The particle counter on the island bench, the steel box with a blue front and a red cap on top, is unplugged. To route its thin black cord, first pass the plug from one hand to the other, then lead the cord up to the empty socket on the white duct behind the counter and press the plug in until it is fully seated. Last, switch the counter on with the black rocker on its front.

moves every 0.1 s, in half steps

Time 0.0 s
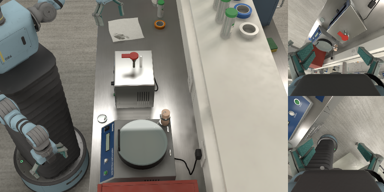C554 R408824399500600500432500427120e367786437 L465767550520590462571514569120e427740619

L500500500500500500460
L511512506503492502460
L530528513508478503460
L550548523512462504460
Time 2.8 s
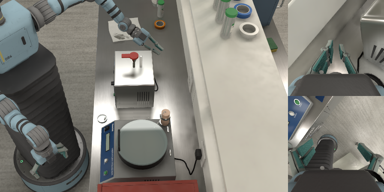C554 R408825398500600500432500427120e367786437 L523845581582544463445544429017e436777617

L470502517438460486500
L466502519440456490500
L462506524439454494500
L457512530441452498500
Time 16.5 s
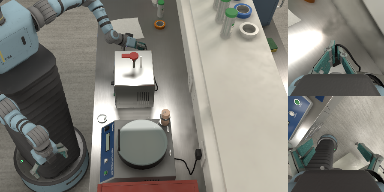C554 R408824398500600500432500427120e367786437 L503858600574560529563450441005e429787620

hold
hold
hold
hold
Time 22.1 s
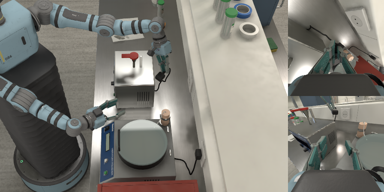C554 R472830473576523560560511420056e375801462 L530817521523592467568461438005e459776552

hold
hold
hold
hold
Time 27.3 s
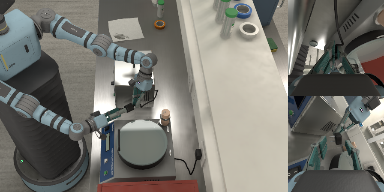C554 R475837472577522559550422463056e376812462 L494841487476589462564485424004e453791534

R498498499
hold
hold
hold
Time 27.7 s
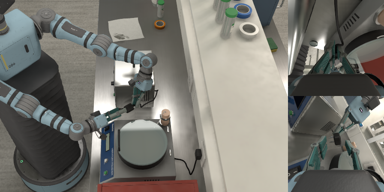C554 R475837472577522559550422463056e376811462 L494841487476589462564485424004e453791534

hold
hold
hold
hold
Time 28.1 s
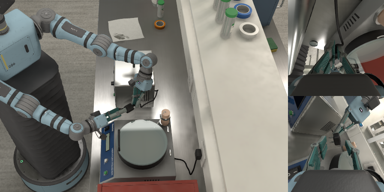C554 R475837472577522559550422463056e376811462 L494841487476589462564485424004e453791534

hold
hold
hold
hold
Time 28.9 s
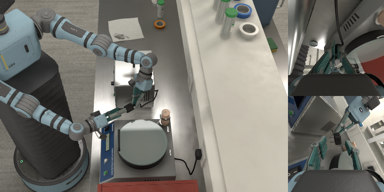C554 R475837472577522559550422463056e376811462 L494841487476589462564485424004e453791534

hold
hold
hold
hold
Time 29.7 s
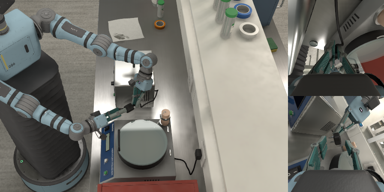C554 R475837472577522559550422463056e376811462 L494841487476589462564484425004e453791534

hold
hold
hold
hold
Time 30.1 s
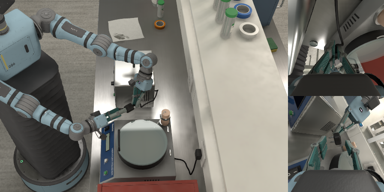C554 R475837472577522559550422463056e376811462 L494841487476589462564484425004e453791534

hold
hold
hold
R498498499493498492500 L490496493497506498500
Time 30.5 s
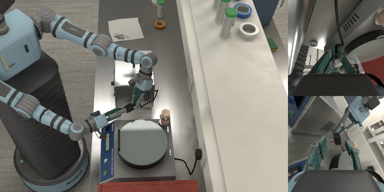C554 R475837472577522559550422463056e376811462 L494841487476589462564484425004e453791534

R498496496488496486500 L482494487495512496500
R498494496488496483500 L479492484495510496500
R498494496489498484500 L478492483496506499500
R497496498493498490500 L475494484
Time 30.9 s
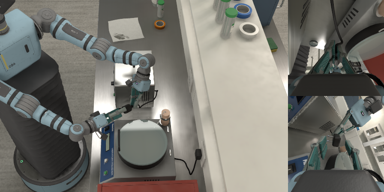C554 R475837472578518560542414471056e376811461 L492840485477589461559481421004e452798534

L476494485499504502500
L484494488
L489494492
hold
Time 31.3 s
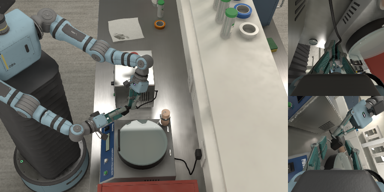C554 R475836472578518560541413473056e376810461 L489839483476589461558481421004e451800533

R497498498500500500460
R497498498500500500460
R496498499500500500460
R496498499500500500460
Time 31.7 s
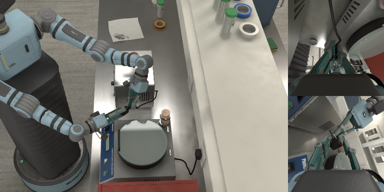C554 R475837472578518560541413473042e376810460 L489839483476589461558481421004e451800533

R496498499500500500490
R497498498501500498490
R496498499501500498490
hold
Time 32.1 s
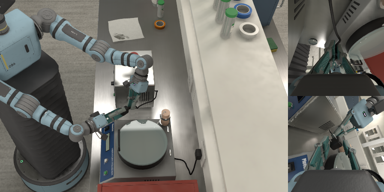C554 R475837472578518560541413473042e376810460 L489839483476589461558481421004e451800533

hold
hold
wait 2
R497498498500500500520
hold
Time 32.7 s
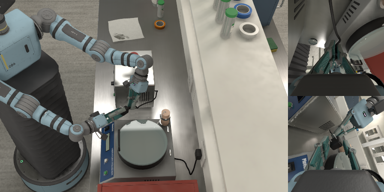C554 R475836471578518560541413473046e376810461 L489839483476589461558481420004e451800533

hold
hold
hold
R497500500509502504500
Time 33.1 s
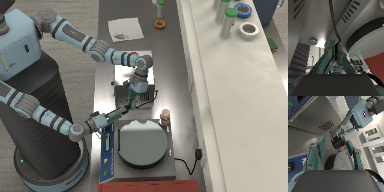C554 R475836471578518560541413473062e376810461 L489839483476589461558481421004e451800533

R497500500519504512500
R496498499526506519500
R496498499534508525500
R496500499543510533500
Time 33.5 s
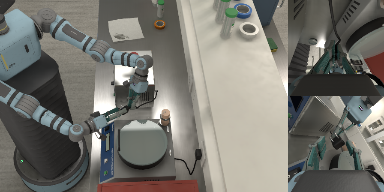C554 R474837472578518560551426456062e376811461 L489839483476589461558481421004e451800533

R496498499551510536500
R496498499552510537500
R496500499549510537500
R496498499545510534500
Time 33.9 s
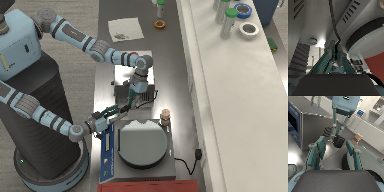C554 R474837472578517560562464430062e376811461 L489839483476589461558481421004e451800533

R496498499537508528500
R496498499529506522500
R496498499521504516500
R496500499511502508500
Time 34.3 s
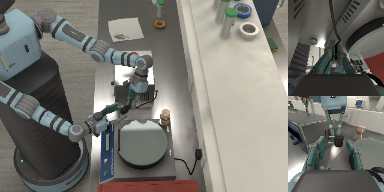C554 R474837472578517560562492422062e376812461 L489839483476589461558481421004e451800533

hold
R498498499
hold
hold
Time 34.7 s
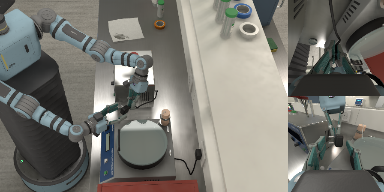C554 R474837472578517560562494422062e376811461 L489839483476589461558481421004e451800533

hold
hold
R496496499500500510486 L494498498498510499500
R497496500500500520500 L492500497500518497500
R497496500500500523500 L491498496501522496500
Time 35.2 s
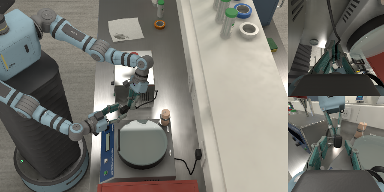C554 R474836472577523560562498422048e376812462 L489840483474589463552480417004e451798532

R497494500500498523500 L492498494501520496500
L494498495501512498500
R497498498499500504500 L495496496500506500500
hold
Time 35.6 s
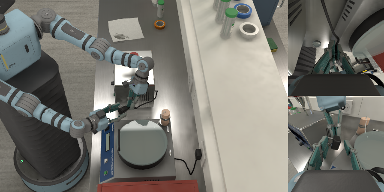C554 R474836472573531561562505422048e377809461 L488840483472590466544480412004e451793531

R496498499500500500460
R497496500501500498460
R497498500501500498460
R497498498500500500460
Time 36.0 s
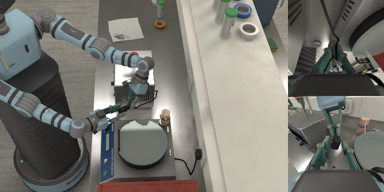C554 R474836472573531561562505422024e377809461 L488840483472590466544480412004e451793531

R497498498
hold
hold
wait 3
R494498498
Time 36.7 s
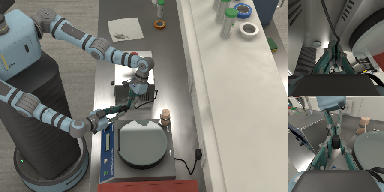C554 R474836472573531561562505422023e377809461 L488840483472590466544480412004e451793531

hold
hold
hold
L495498496500500500540
R495498496 L495498496500500500540
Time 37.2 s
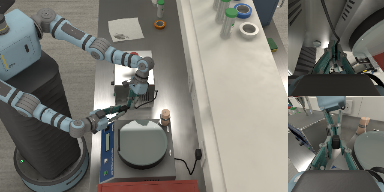C554 R474836472573531560562505422023e377810462 L488840483472590466544480412007e451793530

L495498496500500500540
L496498499500500500533
L497498500
hold
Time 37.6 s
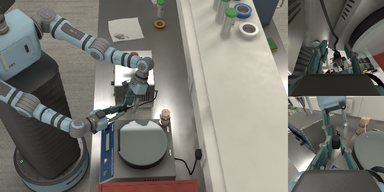C554 R474836472573531561562505422023e377810462 L488840482472590466544480412050e451793530

R495496496506502505500 L498498499500500497500
R495496496519508514500 L500498497501496496500
R495498496532514524500 L501498496499494494500
R495498496541516531500 L501498496499494492500
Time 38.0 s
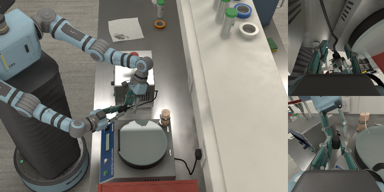C554 R474836472573531561557522421023e377810462 L488840482475590465545479413050e450796531

R495498496553520540500 L500498497500492490500
R496498495562526547500 L496498499501490488500
R496498495567528553500 L494498501501490486500
R495498496572528557500 L494500501499488484500
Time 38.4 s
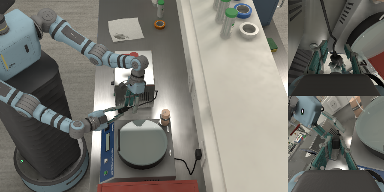C554 R474836472574529561528569433023e377810461 L489839482486592464549475416050e448806532

R495500496574528558500 L493500500498488483500
R495500496573528555500 L493498500496488485500
R495498496575528557500 L494498501496488485500
R495498496575528559500 L494498501496488485500
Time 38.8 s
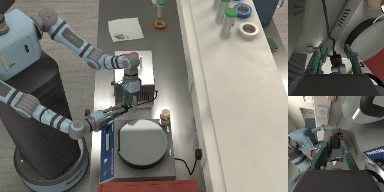C554 R473836472574527561481596480023e377810461 L488839482502592462553467422050e444815535

R495500496575526559500 L494498501496488485500
R495500496575526559500 L494498501496488485500
R494500495574526558500 L494496501498488486500
R495498496575528559500 L494496501498488486500
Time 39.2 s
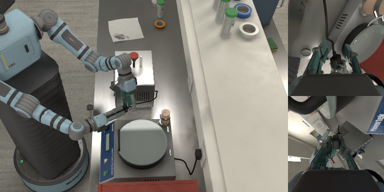C554 R473837472574527562443574536023e376810461 L487839483516590460556458428050e440822536

R495498496577526558500 L493496502496488485500
R495498496577526558500 L493496502496486485500
R495500496577526558500 L493496502496486485500
R495500496577524558500 L493496502498486486500
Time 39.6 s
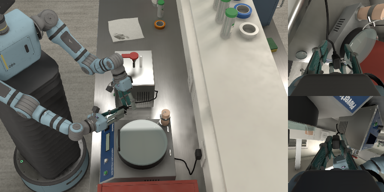C554 R473837472575525561435514574023e376812461 L486838483530586460557450435050e435828537

R495498496575524557500 L493496502498486486500
R496498495573522555500 L495496504500486487500
R495498496567520551500 L495496504500488490500
R495498496557518543500 L495496504499490492500
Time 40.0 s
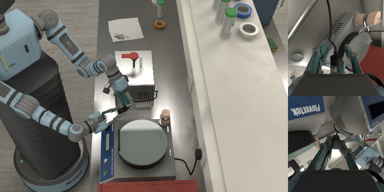C554 R473837471575523562455451574023e376811461 L485837484542583463559444442050e430832535

R497498498549514537500 L493498502499490492500
R497498498538510529500 L495498504499492494500
R495498496526508519500 L496498502500494497500
hold
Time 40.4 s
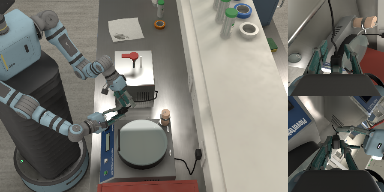C554 R473837471575523561475424559023e376811461 L485837485547581464560441446050e427834535

R497498498504502501500
L497498500
hold
L490496493501500498500
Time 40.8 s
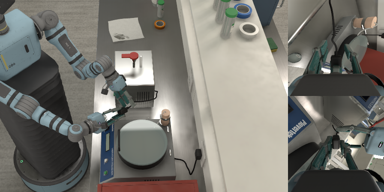C554 R473838471576522561476422558023e375812461 L485837485548581465560441446050e427834534

L476494479503498500500
L465492471503496500500
L466492469501496498500
L469492471501498498500
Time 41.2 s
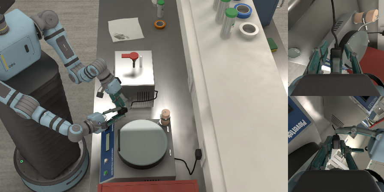C554 R473838471576522561476422558023e375812461 L479836480549581467561441446050e420833526

L472494474
L477496480
hold
L497498498
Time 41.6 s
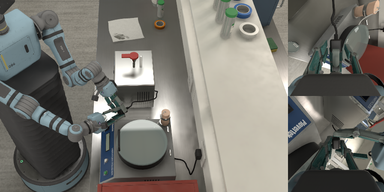C554 R473838471576522561476422558023e375812461 L475835476549581467561441446050e415833521

hold
L498500499500500500460
L497500500500500500460
L497498500500500500460
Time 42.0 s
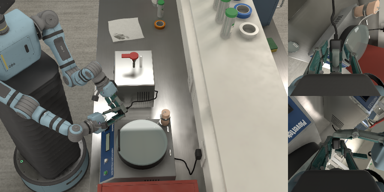C554 R473838471576522561476422558023e375812461 L475835476549581467561441446041e415833521

L497498500500500500460
hold
hold
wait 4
L496498499
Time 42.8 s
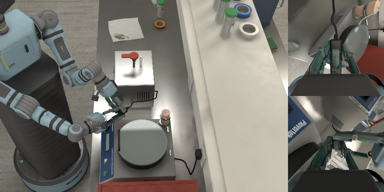C554 R473837471576522561476422558023e375812461 L475835476549581467561441446035e415833521

hold
hold
hold
R498496499500500500515
hold
